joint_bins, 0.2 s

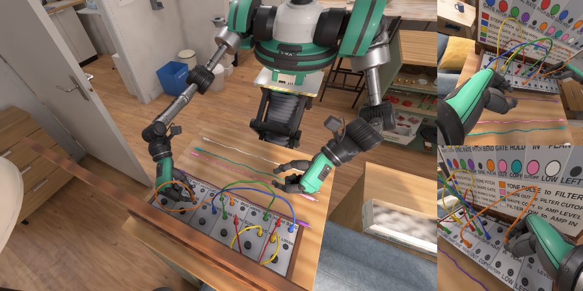R joints 58 17 -30 48 72 -57 2, 680 -107 99, -10 62 -78, 98 18 2, 0, tips 14 35 124, 17 56 125, 7 44 65, -10 42 58, -22 41 53. L joints 30 28 -15 102 55 -74 63, 550 112 161, -3 -82 -57, -92 -20 33, 7, tips 15 -31 124, 16 -63 125, 7 -43 74, -10 -40 66, -22 -39 59. Torso joints 337. Base. Camera 877 145 635, -57 -37 -73, -46 88 -8

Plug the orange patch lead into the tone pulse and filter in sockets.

130 127 128 124 128 126 128 0 128 128 128 128 128 128 128 128 128 128 128 128 128 128 128 128 128 128 128 128 128 128 18 128 128 128 128 128 128 128 128 128 128 128 128 128 128 128 128 128 128 128
